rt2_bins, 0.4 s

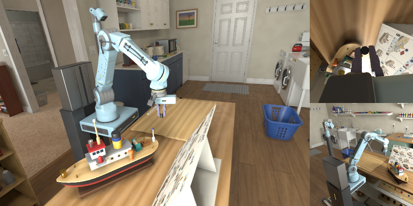R 540 -169 1030, 2 -3 -100, 97 26 1, 15. Base. Camera 840 -836 1390, -40 83 -39, 91 41 -6

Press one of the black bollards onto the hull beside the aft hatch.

0 129 80 137 179 142 106 255 128 128 128
